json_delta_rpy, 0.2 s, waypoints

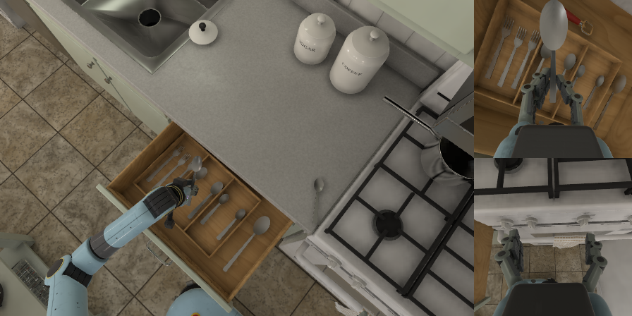R 492 -243 952, 71 -1 -71, -1 -100 0, 104. L 463 419 812, 43 7 -90, 36 -93 10, 11. Camera 388 156 1889, 22 19 -96, 65 -76 0

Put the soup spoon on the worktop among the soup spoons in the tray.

{"right": {"position": {"x": -0.5, "y": -0.2, "z": 0.2}, "rotation": {"roll": 0.2, "pitch": 0.9, "yaw": 0.0}}, "left": {"position": {"x": -21.7, "y": -5.5, "z": -50.0}, "rotation": {"roll": -1.9, "pitch": 18.1, "yaw": -18.8}, "grip": 0.00}}
